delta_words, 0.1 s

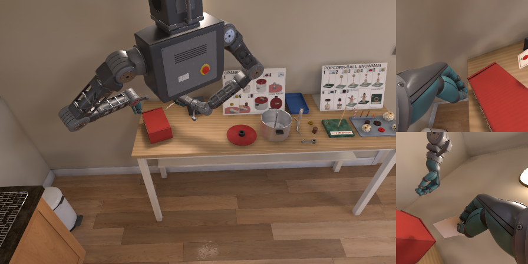R -199 1024 1367, -62 55 56, -55 -81 18, 0, tips 15 41 123, 21 54 125, 4 52 125, -12 48 121. L -418 1038 1299, 7 100 3, 34 1 -94, 0, tips 15 -44 124, 22 -53 126, 5 -53 125, -12 -51 122. Base. Camera 1221, -4 69 73, 100 6 0

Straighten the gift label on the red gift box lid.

R left 44 down 5 near 12 ccw 15 tipright 1t500506498i499495498m500496498r500500500 L right 0t500497499i500503499m500500500r500500500 B500500500
